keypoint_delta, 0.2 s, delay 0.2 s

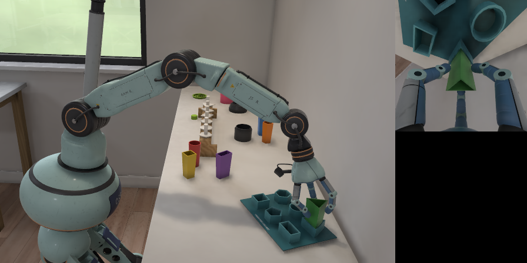R 351 591 900, 31 92 -25, 90 -20 37, 46, tips 0 -31 146, 27 15 146, -26 15 146. Base. Camera 673, 1 38 93, 100 -3 0

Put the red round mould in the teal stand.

R499475502486503494513497505t500489500i510506500m490506501 B500500500
